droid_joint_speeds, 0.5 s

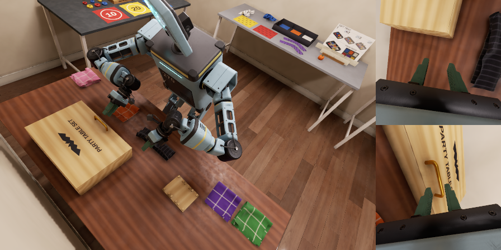R joints 94 35 -83 132 18 -98 -4, 505 -108 151, 80 1 -59, 59 2 80, 27. L joints 81 50 -47 125 64 -88 -31, 498 195 171, 42 -26 -87, -90 -1 -43, 40. Torso joints 402. Base. Camera 870 565 1005, -57 -30 -76, -64 74 19

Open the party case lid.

[-0.11, 0.02, -0.30, -0.07, -0.74, 0.13, 0.16, 0.75, 0.00, 0.00, 0.00, 0.00, 0.00, 0.00, 0.00, 0.63, -0.001, 0.000, 0.000, 0.000]
